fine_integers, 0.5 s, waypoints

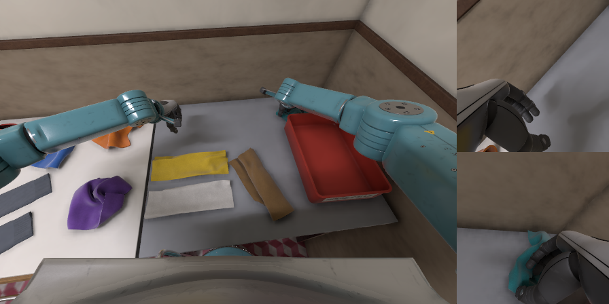R 696 -237 18, 14 4 -99, 73 -68 7, 30, tips 15 24 124, 21 69 125, 4 69 125. L 570 187 74, 7 -4 -100, -100 6 -7, 33, tips 15 -23 124, 21 -71 125, 4 -71 125. Base. Head 0 57. Camera 143 0 555, 54 0 -84, 0 -100 0
69628,-23714,1808,28572,12464,2214,3027,1524,2390,12435,2115,6949,12520,413,6886,12472,56997,18690,7367,-21417,22712,-1208,3288,1494,-2289,12438,2095,-7098,12517,417,-7055,12520,0,0,0,-5,9997

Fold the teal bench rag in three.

69597,-23730,1538,28591,12483,2205,1411,1628,3477,12231,2114,6262,12376,414,6617,12457,57032,18684,7323,-21422,22716,-1201,3331,1509,-2262,12440,2093,-7053,12527,421,-7071,12512,-8,2,3,1,9992
